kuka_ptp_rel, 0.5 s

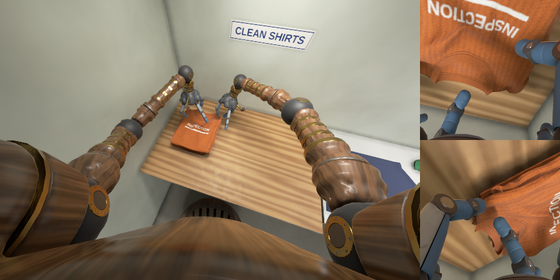R joints 14 68 -94 45 99 -71 -73, 795 -24 912, -17 32 -93, -15 93 34, 23, tips 0 -21 179, 144 0 160, 0 21 179, -146 0 157. L joints 31 51 -65 77 50 -101 -10, 758 180 975, -7 -5 -100, -73 68 1, 100, tips 0 60 179, 146 0 157, 0 -60 179, -146 0 157. Torso joints 508. Base. Head 5 60. Camera 107 6 1735, 49 4 -87, 9 -100 0

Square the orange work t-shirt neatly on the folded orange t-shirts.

R: PTP_REL {A1 2.19, A2 1.38, A3 0.24, A4 3.72, A5 -0.39, A6 -1.31, A7 1.90}
R: GRIP(22.5)
L: GRIP(99.9)
